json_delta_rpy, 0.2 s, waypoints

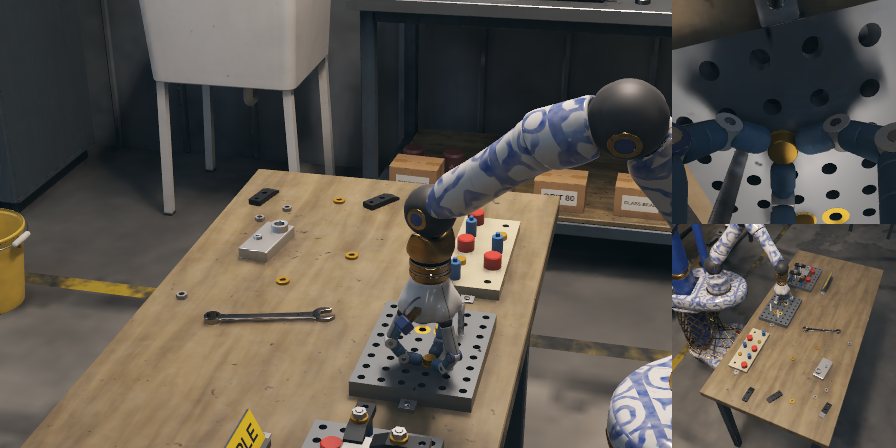R 476 -82 24, 0 0 -100, 53 -85 -1, 20, tips 0 -19 132, 15 9 131, -15 8 132. Base. Camera 597 1322 944, 1 -90 -44, -100 0 -2

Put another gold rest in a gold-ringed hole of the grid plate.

{"arm": {"grip": 0.18, "thumb": {"thumb_x": 0.0, "thumb_y": -2.4, "thumb_z": -0.1}, "index": {"index_x": 3.1, "index_y": 1.4, "index_z": 0.7}, "middle": {"middle_x": -3.0, "middle_y": 1.6, "middle_z": 0.7}}}
